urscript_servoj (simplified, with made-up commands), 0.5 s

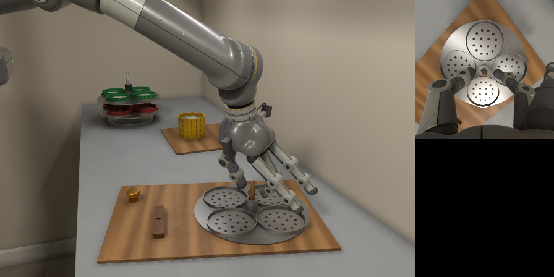R joints 53 77 17 44 -20 65 -1, 647 -504 75, 25 12 -96, 43 -90 0, 39, tips 0 -32 176, 30 124 157, 0 30 178, -30 124 157. Torso joints 917. Base. Camera 278 -1125 434, 37 87 -33, 92 -39 -1
servoj([0.9180, 1.3356, 0.3054, 0.7673, -0.3460, 1.1420, -0.0258])
rq_move(190)
set_thumb([0.000, -0.032, 0.176])
set_index([0.030, 0.124, 0.157])
set_middle([0.000, 0.030, 0.178])
set_ring([-0.030, 0.124, 0.157])
set_torso([0.917])
set_base([0.000, 0.000, 0.0000])

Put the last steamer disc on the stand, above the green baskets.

servoj([0.9124, 1.3980, 0.3030, 0.7197, -0.3418, 1.1280, -0.0426])
rq_move(191)
set_thumb([0.000, -0.033, 0.176])
set_index([0.030, 0.125, 0.157])
set_base([0.000, 0.000, -0.0001])
